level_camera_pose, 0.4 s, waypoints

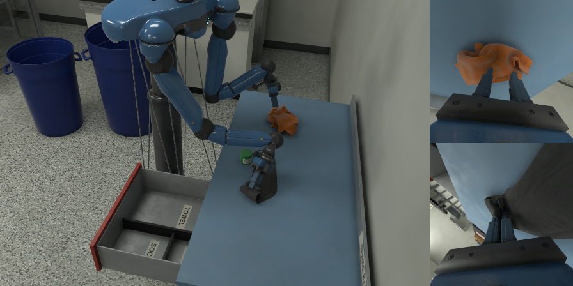R 198 1229 1228, -41 72 -55, 74 62 27, 7. L 348 1148 1783, 26 97 2, -3 -1 100, 37. Base. Camera 1458, 1 63 78, 100 -2 0
R550807557459572445574562527007 L587787696526597502497499600037 B500500500

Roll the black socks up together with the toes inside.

R550805558464575444577558527026
